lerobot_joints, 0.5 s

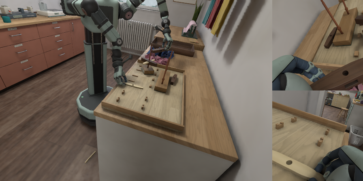R joints 102 -7 34 81 46 29 64, 619 -44 810, 44 38 -81, 66 -75 1, 5, tips 15 26 90, 16 50 92, 5 36 58, -8 34 52. L joints 158 31 -40 120 -27 -2 -36, 427 397 940, 2 -23 -97, -100 -7 -1, 18, tips 13 -23 105, 20 -53 106, 6 -54 105, -9 -36 47. Torso joints 709. Base. Camera 1222 -391 1255, -67 48 -57, 51 85 12
{"right_j1.pos": 101.6, "right_j2.pos": -7.2, "right_j3.pos": 34.4, "right_j4.pos": 80.6, "right_j5.pos": 46.0, "right_j6.pos": 29.4, "right_j7.pos": 64.0, "right_grip.pos": 6, "right_thumb_x.pos": 14.7, "right_thumb_y.pos": 25.6, "right_thumb_z.pos": 90.2, "right_index_x.pos": 15.6, "right_index_y.pos": 49.8, "right_index_z.pos": 91.5, "right_middle_x.pos": 5.2, "right_middle_y.pos": 36.4, "right_middle_z.pos": 57.6, "right_ring_x.pos": -8.3, "right_ring_y.pos": 33.7, "right_ring_z.pos": 51.6, "left_j1.pos": 157.7, "left_j2.pos": 31.5, "left_j3.pos": -39.5, "left_j4.pos": 120.4, "left_j5.pos": -26.8, "left_j6.pos": -1.8, "left_j7.pos": -35.6, "left_grip.pos": 22, "left_thumb_x.pos": 13.1, "left_thumb_y.pos": -23.4, "left_thumb_z.pos": 104.5, "left_index_x.pos": 20.2, "left_index_y.pos": -53.2, "left_index_z.pos": 105.6, "left_middle_x.pos": 5.7, "left_middle_y.pos": -54.1, "left_middle_z.pos": 105.0, "left_ring_x.pos": -8.5, "left_ring_y.pos": -36.5, "left_ring_z.pos": 47.1, "t1.pos": 709.2, "forward.pos": 0.0, "left.pos": 0.0, "turn_left.pos": 0.0}

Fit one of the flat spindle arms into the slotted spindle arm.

{"right_j1.pos": 104.0, "right_j2.pos": -6.6, "right_j3.pos": 35.4, "right_j4.pos": 82.6, "right_j5.pos": 46.9, "right_j6.pos": 28.7, "right_j7.pos": 64.3, "right_grip.pos": 0, "right_thumb_x.pos": 14.8, "right_thumb_y.pos": 29.4, "right_thumb_z.pos": 88.1, "right_index_x.pos": 16.3, "right_index_y.pos": 44.9, "right_index_z.pos": 89.3, "right_middle_x.pos": 5.3, "right_middle_y.pos": 37.4, "right_middle_z.pos": 54.2, "right_ring_x.pos": -8.3, "right_ring_y.pos": 34.2, "right_ring_z.pos": 48.8, "left_j1.pos": 157.4, "left_j2.pos": 29.8, "left_j3.pos": -36.7, "left_j4.pos": 119.0, "left_j5.pos": -27.0, "left_j6.pos": -5.0, "left_j7.pos": -34.9, "left_grip.pos": 3, "left_thumb_x.pos": 15.3, "left_thumb_y.pos": -52.5, "left_thumb_z.pos": 92.5, "left_index_x.pos": 17.6, "left_index_y.pos": -37.4, "left_index_z.pos": 99.7, "left_middle_x.pos": 4.6, "left_middle_y.pos": -39.7, "left_middle_z.pos": 98.4, "left_ring_x.pos": -8.5, "left_ring_y.pos": -36.5, "left_ring_z.pos": 47.2, "t1.pos": 709.3, "forward.pos": 0.0, "left.pos": 0.0, "turn_left.pos": 0.0}
